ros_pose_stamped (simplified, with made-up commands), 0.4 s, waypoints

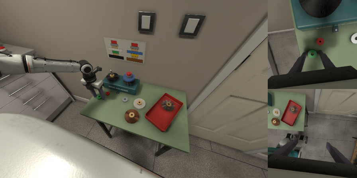R 320 -312 373, 0 0 -100, 0 -100 0, 128. L 423 423 13, 0 0 -100, 6 -100 0, 61. Base. Head 22 48. Camera 143 30 544, 62 25 -74, 38 -93 0
right_pose: {position: {x: 0.3199, y: -0.3121, z: 0.3732}, orientation: {x: -1.000, y: 0.000, z: 0.000, w: 0.000}}
right_gripper: {position: 0.1280}
left_pose: {position: {x: 0.4226, y: 0.4234, z: 0.0135}, orientation: {x: 1.000, y: 0.031, z: 0.001, w: 0.001}}
left_gripper: {position: 0.0612}
base: {forward: 0.0000, left: 0.0000, turn_left: 0.000}
head: {pan: 0.387, tilt: 0.831}

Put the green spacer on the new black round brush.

right_pose: {position: {x: 0.3204, y: -0.3116, z: 0.3733}, orientation: {x: -1.000, y: 0.000, z: 0.000, w: 0.000}}
left_pose: {position: {x: 0.4226, y: 0.4234, z: 0.0135}, orientation: {x: 0.999, y: 0.032, z: 0.002, w: 0.000}}
left_gripper: {position: 0.0000}
base: {forward: 0.0000, left: -0.0001, turn_left: 0.000}
